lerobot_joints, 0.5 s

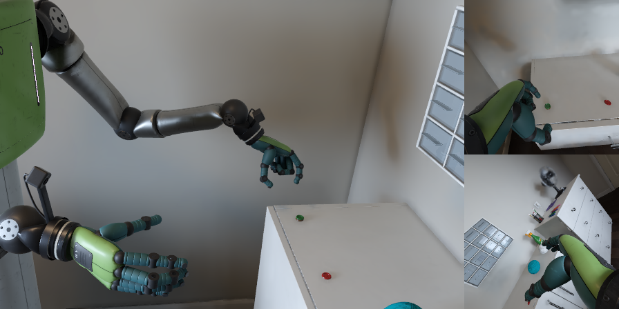R joints -19 20 -3 137 -19 -36 124, 474 -234 243, 83 55 -7, 55 -83 -3, 96, tips 15 -12 123, 21 106 124, 4 106 125, -13 107 122, -28 104 102. L joints 26 25 -15 92 23 -64 58, 659 240 101, 26 -47 -84, -87 -50 1, 41, tips 14 -9 117, 15 -85 118, 6 -43 74, -10 -40 66, -21 -39 59. Camera 615 -766 674, -8 89 -45, 99 13 7
{"right_j1.pos": -19.4, "right_j2.pos": 20.0, "right_j3.pos": -2.7, "right_j4.pos": 137.5, "right_j5.pos": -19.3, "right_j6.pos": -35.7, "right_j7.pos": 123.9, "right_grip.pos": 100, "right_thumb_x.pos": 14.9, "right_thumb_y.pos": -12.0, "right_thumb_z.pos": 123.1, "right_index_x.pos": 21.1, "right_index_y.pos": 105.6, "right_index_z.pos": 124.2, "right_middle_x.pos": 3.9, "right_middle_y.pos": 106.3, "right_middle_z.pos": 125.3, "right_ring_x.pos": -12.6, "right_ring_y.pos": 106.7, "right_ring_z.pos": 121.6, "right_little_x.pos": -28.2, "right_little_y.pos": 104.3, "right_little_z.pos": 102.2, "left_j1.pos": 25.5, "left_j2.pos": 24.9, "left_j3.pos": -15.5, "left_j4.pos": 92.3, "left_j5.pos": 22.5, "left_j6.pos": -63.7, "left_j7.pos": 57.8, "left_grip.pos": 42, "left_thumb_x.pos": 13.7, "left_thumb_y.pos": -8.7, "left_thumb_z.pos": 116.7, "left_index_x.pos": 14.8, "left_index_y.pos": -85.4, "left_index_z.pos": 117.9, "left_middle_x.pos": 6.3, "left_middle_y.pos": -43.5, "left_middle_z.pos": 74.0, "left_ring_x.pos": -9.6, "left_ring_y.pos": -40.5, "left_ring_z.pos": 65.7, "left_little_x.pos": -21.2, "left_little_y.pos": -39.3, "left_little_z.pos": 59.3}

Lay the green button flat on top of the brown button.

{"right_j1.pos": -19.4, "right_j2.pos": 20.0, "right_j3.pos": -2.7, "right_j4.pos": 137.5, "right_j5.pos": -19.4, "right_j6.pos": -35.8, "right_j7.pos": 123.9, "right_grip.pos": 100, "right_thumb_x.pos": 14.9, "right_thumb_y.pos": -12.0, "right_thumb_z.pos": 123.1, "right_index_x.pos": 21.1, "right_index_y.pos": 105.6, "right_index_z.pos": 124.2, "right_middle_x.pos": 3.9, "right_middle_y.pos": 106.3, "right_middle_z.pos": 125.3, "right_ring_x.pos": -12.6, "right_ring_y.pos": 106.7, "right_ring_z.pos": 121.6, "right_little_x.pos": -28.2, "right_little_y.pos": 104.3, "right_little_z.pos": 102.2, "left_j1.pos": 24.7, "left_j2.pos": 26.3, "left_j3.pos": -14.8, "left_j4.pos": 95.9, "left_j5.pos": 24.4, "left_j6.pos": -65.9, "left_j7.pos": 57.3, "left_grip.pos": 42, "left_thumb_x.pos": 14.2, "left_thumb_y.pos": -8.4, "left_thumb_z.pos": 116.8, "left_index_x.pos": 14.6, "left_index_y.pos": -85.4, "left_index_z.pos": 118.0, "left_middle_x.pos": 6.3, "left_middle_y.pos": -43.5, "left_middle_z.pos": 74.1, "left_ring_x.pos": -9.6, "left_ring_y.pos": -40.6, "left_ring_z.pos": 66.5, "left_little_x.pos": -21.3, "left_little_y.pos": -39.7, "left_little_z.pos": 59.0}
